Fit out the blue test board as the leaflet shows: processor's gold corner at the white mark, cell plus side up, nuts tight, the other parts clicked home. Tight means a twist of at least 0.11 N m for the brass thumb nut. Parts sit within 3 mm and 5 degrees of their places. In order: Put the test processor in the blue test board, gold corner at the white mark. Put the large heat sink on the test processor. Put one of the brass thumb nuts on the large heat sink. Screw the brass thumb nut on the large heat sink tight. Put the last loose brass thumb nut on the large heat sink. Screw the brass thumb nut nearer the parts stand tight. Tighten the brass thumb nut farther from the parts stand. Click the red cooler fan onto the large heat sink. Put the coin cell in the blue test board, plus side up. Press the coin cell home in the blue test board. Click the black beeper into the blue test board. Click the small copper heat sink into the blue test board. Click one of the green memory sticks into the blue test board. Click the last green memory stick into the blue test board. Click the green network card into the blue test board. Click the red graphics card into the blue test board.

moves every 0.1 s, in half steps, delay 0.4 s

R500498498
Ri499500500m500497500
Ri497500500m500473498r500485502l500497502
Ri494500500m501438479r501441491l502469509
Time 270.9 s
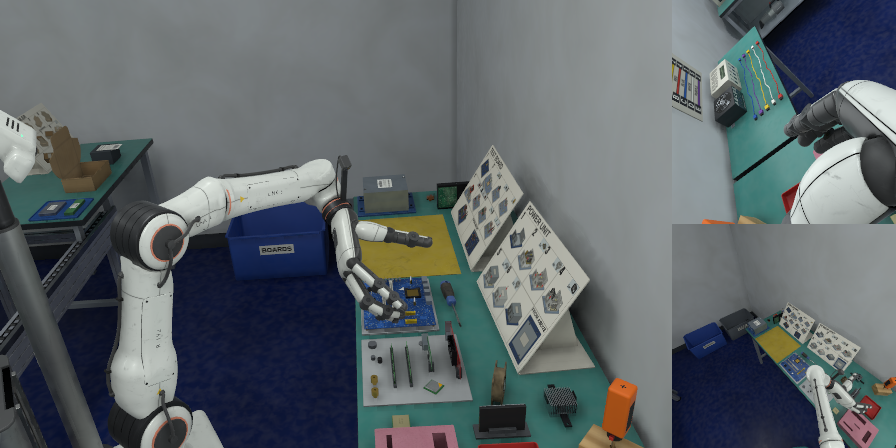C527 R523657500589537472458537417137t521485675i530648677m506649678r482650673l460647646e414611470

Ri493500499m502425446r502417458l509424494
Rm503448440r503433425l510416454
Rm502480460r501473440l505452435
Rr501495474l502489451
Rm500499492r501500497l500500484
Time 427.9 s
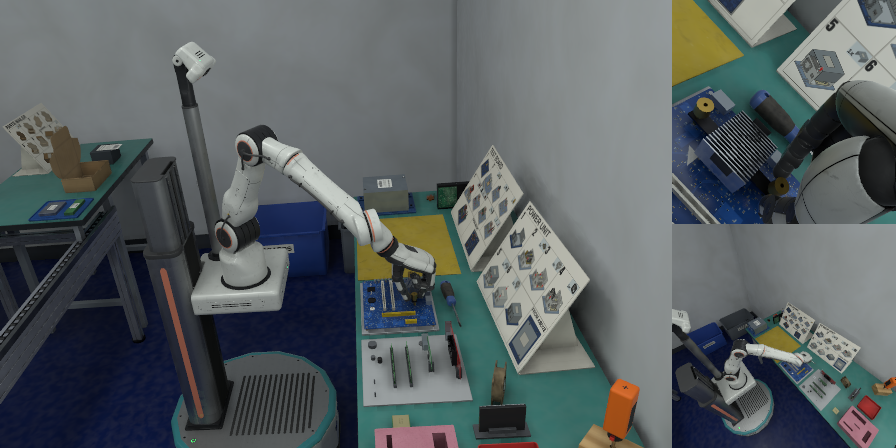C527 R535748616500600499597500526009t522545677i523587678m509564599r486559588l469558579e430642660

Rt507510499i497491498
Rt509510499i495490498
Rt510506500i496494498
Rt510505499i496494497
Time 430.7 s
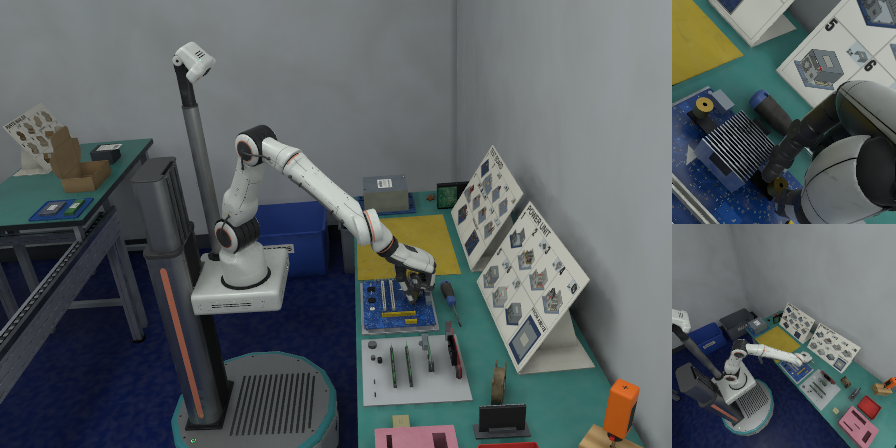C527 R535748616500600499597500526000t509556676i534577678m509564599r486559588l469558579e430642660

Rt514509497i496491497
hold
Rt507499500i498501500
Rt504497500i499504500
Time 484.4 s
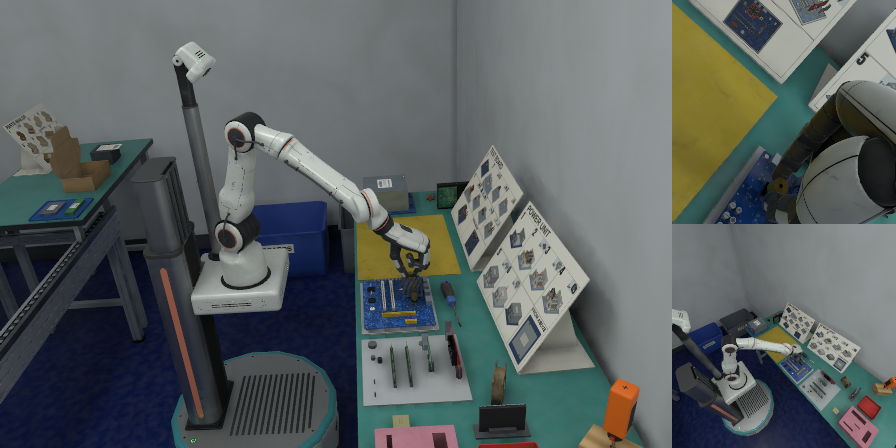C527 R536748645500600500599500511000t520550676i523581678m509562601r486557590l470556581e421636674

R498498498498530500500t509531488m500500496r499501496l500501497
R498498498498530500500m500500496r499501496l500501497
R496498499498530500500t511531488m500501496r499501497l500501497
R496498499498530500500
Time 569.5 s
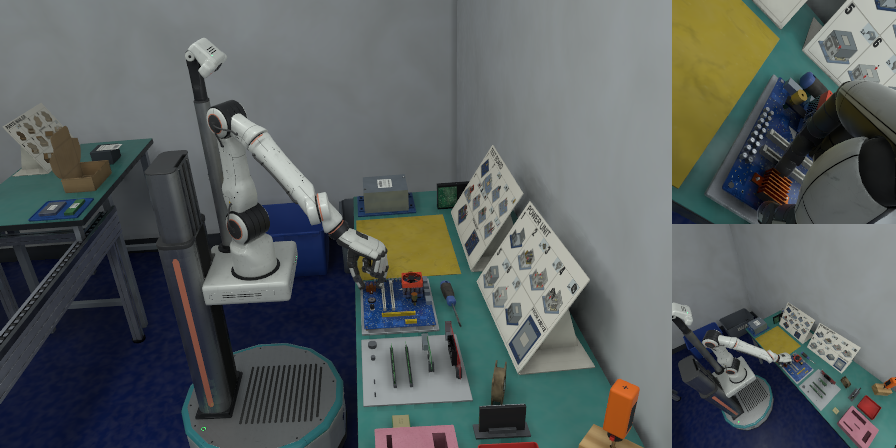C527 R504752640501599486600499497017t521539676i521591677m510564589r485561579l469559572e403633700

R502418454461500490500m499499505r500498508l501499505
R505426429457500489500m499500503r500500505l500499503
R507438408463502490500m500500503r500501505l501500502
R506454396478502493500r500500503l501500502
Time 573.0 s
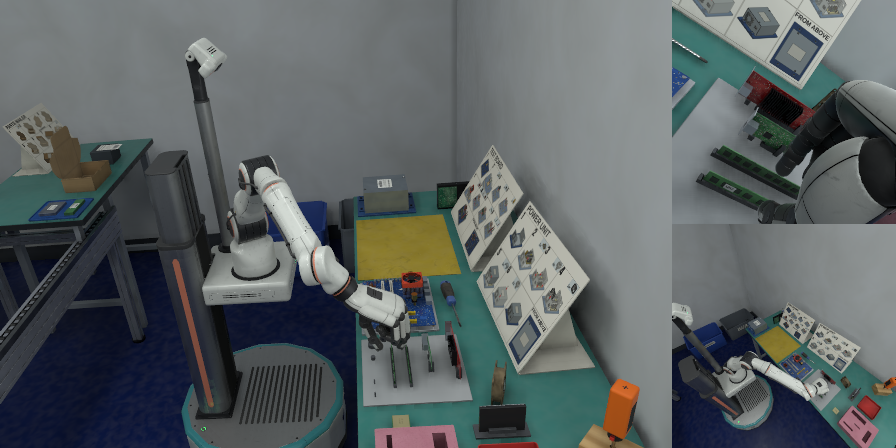C527 R513740552508600500599492491014t521541676i521591679m509562605r486558594l469556585e432658642

R500520502t500501500i500499500
Rt500506498i501493498m500500498r500500498l501500498
Rt500499500i500499500m499500500r500499500l501500500
R498498502t500503499i500497499m500500499r500500499l501500499
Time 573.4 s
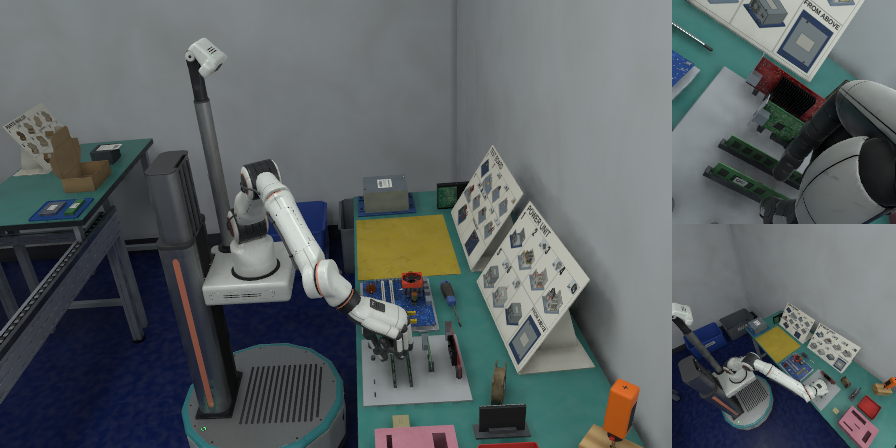C527 R515749552509600500599491491008t522545676i522585678m509562605r486558594l469556585e433660640

Rt501507498i501494498m500500496r500501496l500500497
Rt501511498i502490497r500500496l501500496
Rt499495502i499505502m500500503r500500502l500499502
Rt499492503
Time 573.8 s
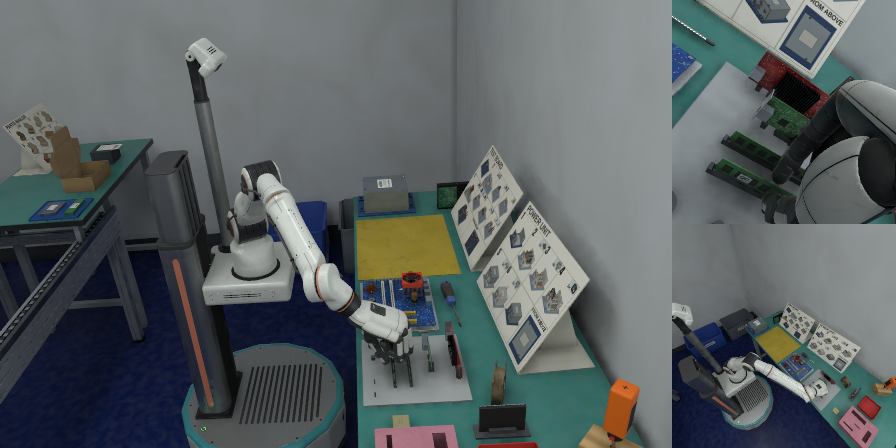C527 R515751552509600500599491491003t522548676i523582677m509562605r486557593l470556584e433661639

Rt499498501i499502501m500500502l500500502
Rt500509498i501491498m500500496r500501497l501501497
Rt500505500i500497500m500500501r500500501l501500501
Rt500503501i500499501m500500502l500500502
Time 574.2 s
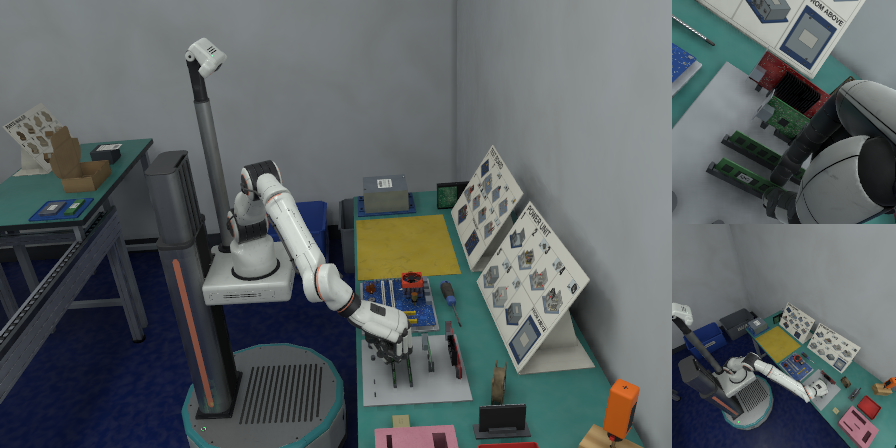C527 R515751552509600500599491491000t522551676i523580677m509562604r486557592l470555583e433660639

Rt500498501i500503501l500500502
Rt501505498i501494498m500500498r500500498l500500499
Rt500501500i500499500m499500500r500499500l501500500
Rm500500501
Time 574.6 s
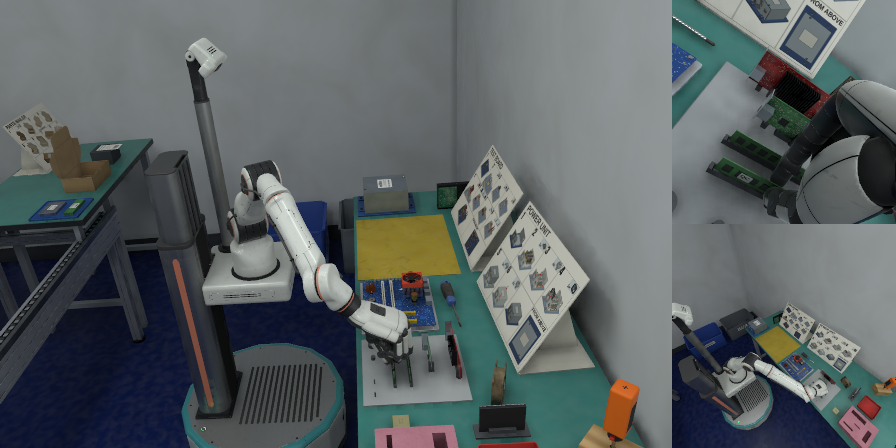C527 R515751552509600500599491491000t521554676i523578677m509562604r486557593l470555584e433660639

Rt500502499i500499499m500500501r499500500
Rt501507497i501493497m500500496r500501496l500500497
Rt501511496i502490496r500500496l501500496
Rm500500495r500500496l501501496
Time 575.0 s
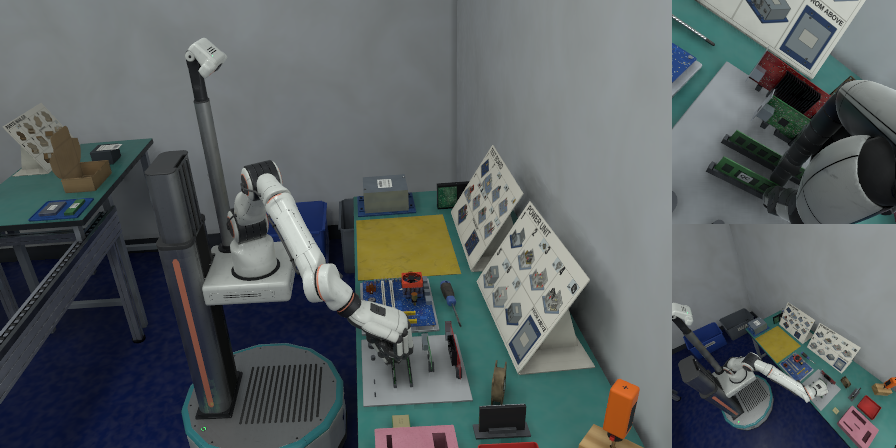C527 R515751552509600500599491491000t522555676i523577678m509562605r486557593l470555584e433661639

Ri501492497m500500495r500500496l501501496
R500496502t500508497r500500496
R500488502m500500496r500501496l500501497
R498478502m500500496r500501496l500501497
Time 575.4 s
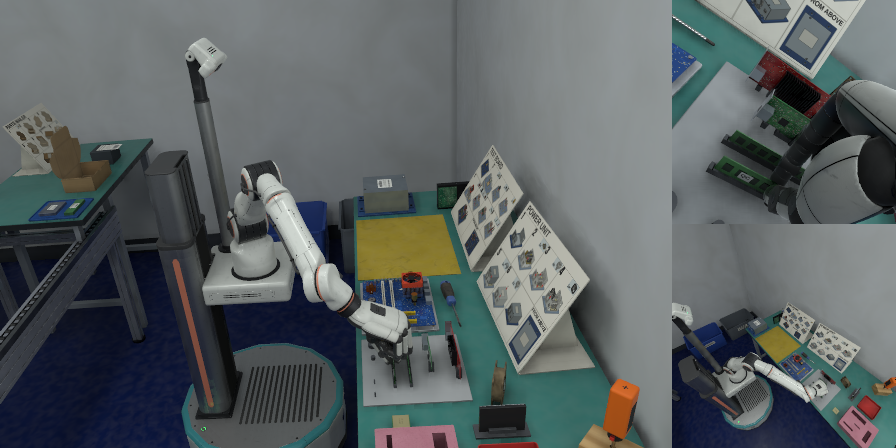C527 R515751552509600500599491491000t522557675i524576677m509562601r486557590l470556581e433661639

R497466505503500493500
R495458507508500488500m500500496r499501496l500501497
R491452526515498474500
R489444552524498460500m500501496r499502498l500501498
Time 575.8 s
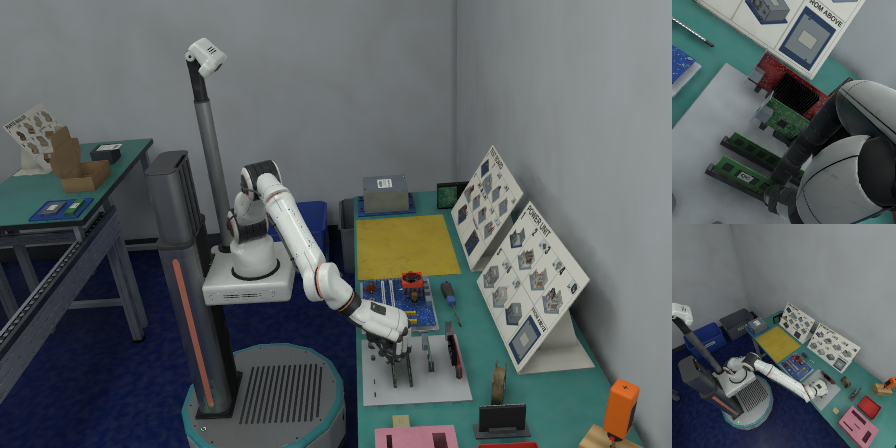C527 R515750552509600499599491491000t522557675i523576677m509562596r486557585l470557577e433660640

R489446580528500457500
R493454602524500462500m500501498r500502499l500501499
R499466617517498476500
R500476621
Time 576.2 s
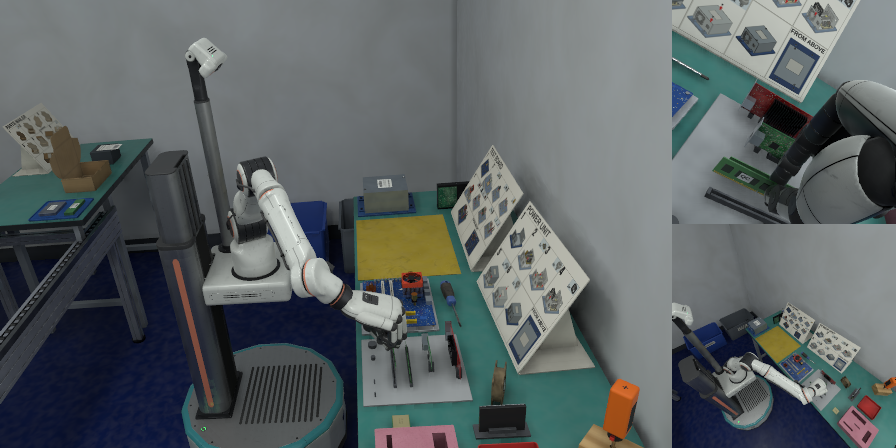C527 R515741557523597507597478491000t521557675i523576677m509563592r486558581l469558574e430658641

R502484624504498499500
R503490628
R505500626501498504500
R507508625496498509500
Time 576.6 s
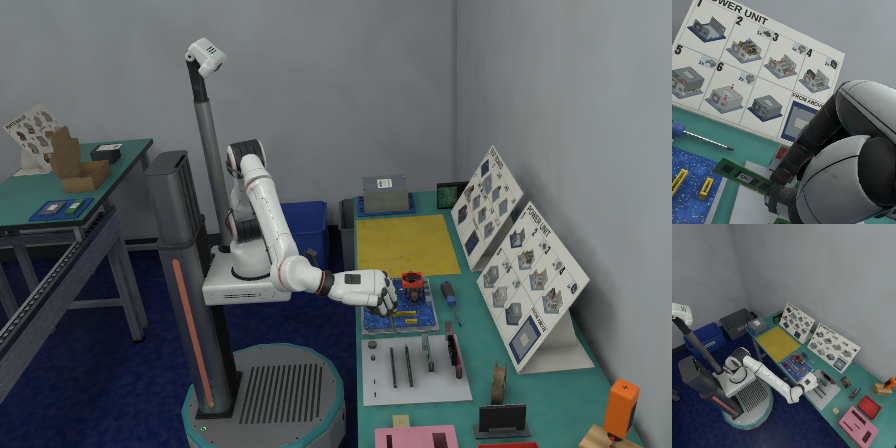C527 R515731579545587520589457486000t521557675i523576677m509564589r486560580l469560573e423648651

R512518622487498525500
R516528613478498542500
R516532583476500542500
R516534554477500536500t501509498r500501499
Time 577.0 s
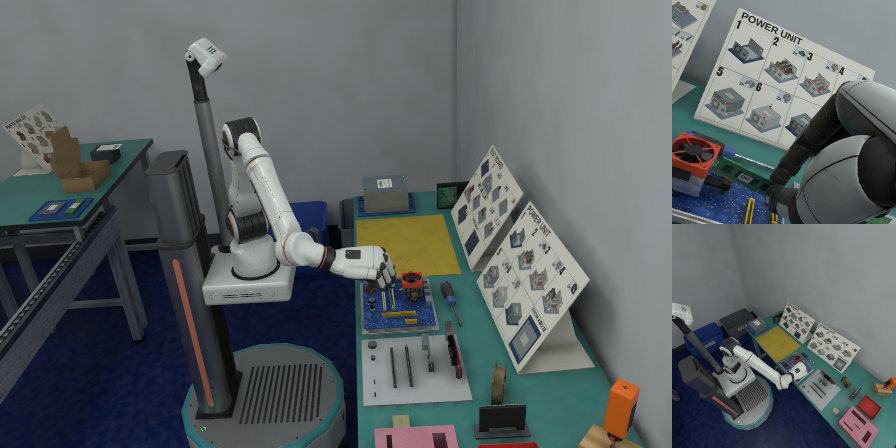C527 R516731606544588519590458486000t521557675i523576677m509564589r486560580l469560572e419638671

R514534528483500524500
R510532510490500512500
R505520503
hold
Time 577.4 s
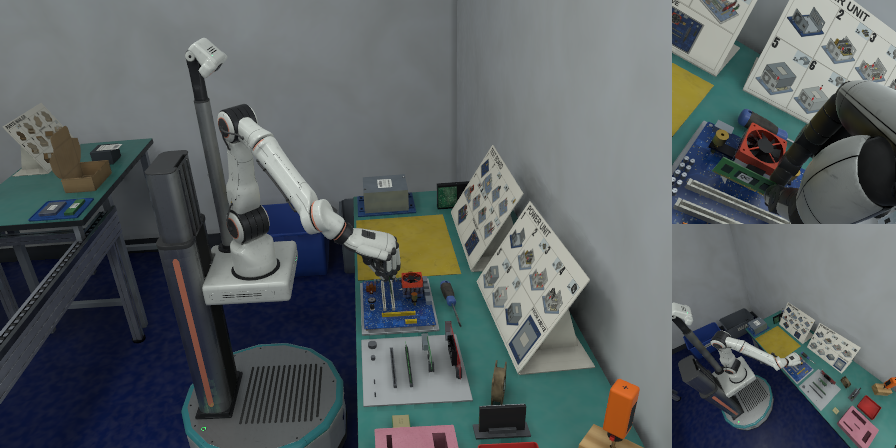C527 R518738627518598505598483490000t521557675i523576677m509564589r486560580l469560572e413633689

R498498500
hold
hold
hold
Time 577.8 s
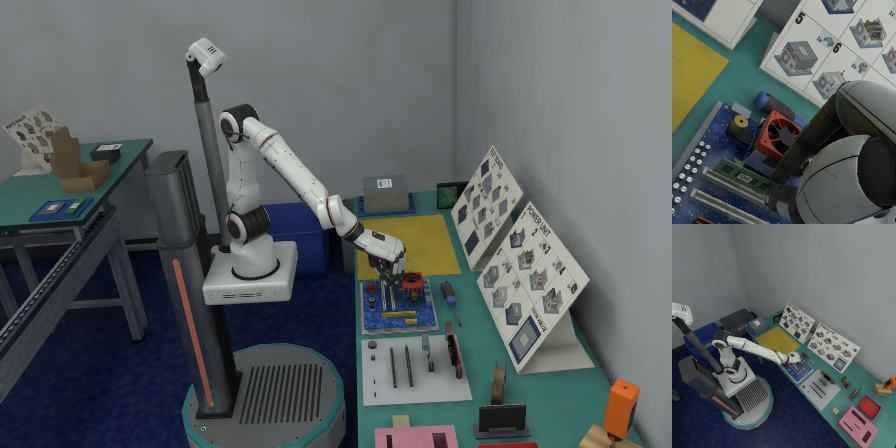C527 R520744629509600498599491491000t521557676i523576677m509564589r486561579l469560572e415634689

R500500500
R500504502502502500500
R500508502502504502500
R500510500502504502500
R500510500502502500500
